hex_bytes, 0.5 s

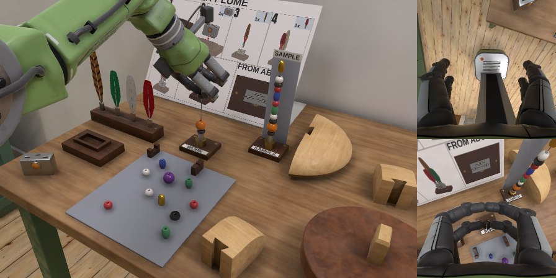R 12 270 620, 48 78 40, 65 0 -76, 0, tips 18 -8 130, 18 4 130, -18 14 130, -18 -14 130. L -435 279 406, 0 100 0, 96 0 -29, 126, tips 18 74 147, 18 -74 147, -18 -74 147, -18 74 147. Base. Camera 405, 2 53 85, 100 -3 0

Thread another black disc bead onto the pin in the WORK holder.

73A7F98E9800800800FFF800800800800800800800800800800800800800800800800800800000800800800800800800800800800800800800800800800
